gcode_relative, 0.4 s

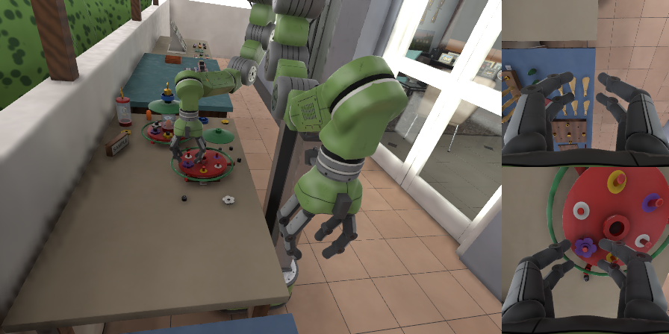R 333 96 88, 0 -1 -100, -100 9 0, 41, tips 19 -28 146, 18 28 146, -18 27 146, -18 -27 146. L 134 655 269, 0 0 -100, -100 3 0, 36, tips 18 26 146, 18 -26 146, -18 -26 146, -18 26 146. Base. Camera 333 938 611, -22 -81 -54, -97 18 13

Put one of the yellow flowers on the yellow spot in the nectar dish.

T1 G91 G1 X33.8 Y-16.5 Z35.3 A0.1 B-0.1 C4.7 S40.4
T1 M100 (index) 0.0 -1.9 0.0
T1 M100 (middle) 0.0 -1.2 0.5
T1 M100 (ring) 0.0 1.2 0.7
T2 G91 G1 X0.0 Y0.0 Z0.0 A0.0 B0.0 C0.0 S36.1
